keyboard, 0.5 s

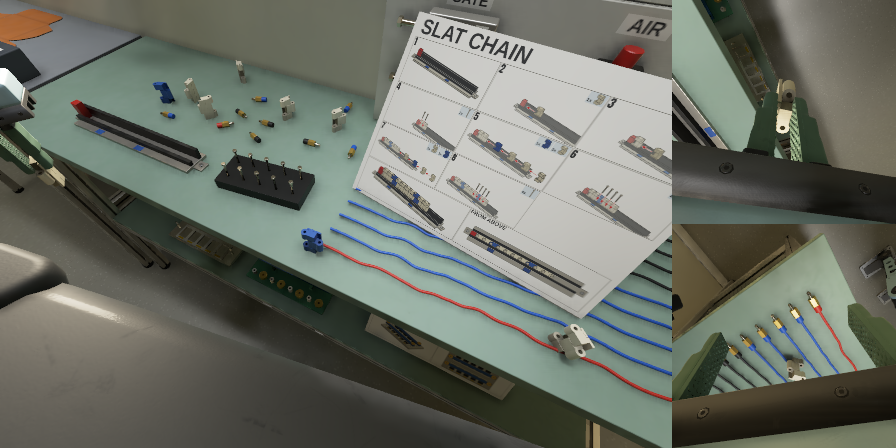R 613 280 -35, -1 100 1, -74 0 -67, 110. L -462 309 338, 1 100 0, -89 1 -46, 13. Base. Head 17 54. Camera 436, 0 81 58, 100 0 0

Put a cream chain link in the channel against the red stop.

L> x13 B 10 20 -0.6
